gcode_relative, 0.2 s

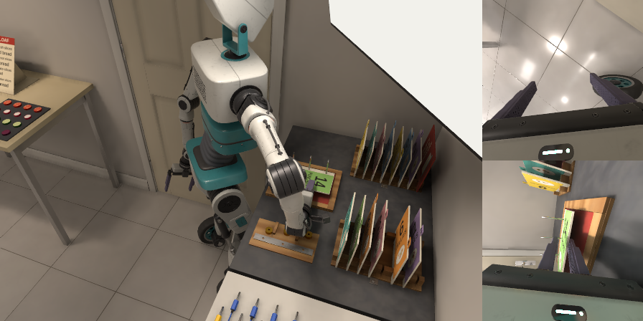R 256 -310 868, 62 75 -24, -16 -18 -97, 25. L -181 328 393, -34 0 -94, 94 3 -34, 128. Base. Camera -300 -1128 1860, 24 71 -67, 94 -34 -2

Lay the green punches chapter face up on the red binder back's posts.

T1 G91 G1 X0.0 Y0.0 Z0.0 A0.0 B0.0 C0.0 S41.6
